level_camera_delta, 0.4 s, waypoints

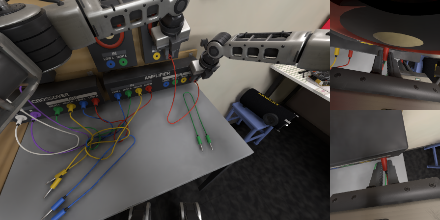R 139 356 507, -16 89 42, 94 0 35, 12. L 15 229 487, -2 88 48, 93 -17 34, 12. Base. Head 0 49. Camera 1246, 0 75 66, 100 0 0

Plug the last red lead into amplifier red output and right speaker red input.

R496495516505500502488 L489499518503499501488 B500500500
